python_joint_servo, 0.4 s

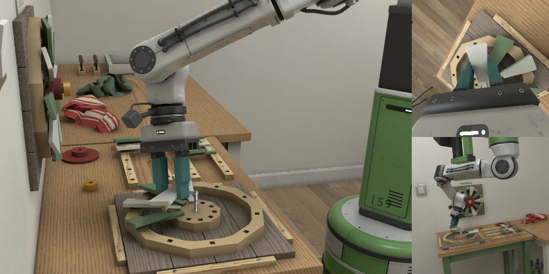R joints -17 93 120 78 -80 -71 102, 875 -105 98, 21 29 -93, 24 -94 -24, 32. Torso joints 478. Base. Camera 1448 436 483, -73 -60 -33, -64 77 2
arm.servo_j([-0.299, 1.623, 2.098, 1.356, -1.389, -1.231, 1.781])
arm.gripper.move(0.032)
torso.move(0.478)
base.move(0.000, 0.000, 0.000)

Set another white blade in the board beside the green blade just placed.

arm.servo_j([-0.303, 1.544, 2.130, 1.227, -1.367, -1.189, 1.794])
arm.gripper.move(0.010)
torso.move(0.484)
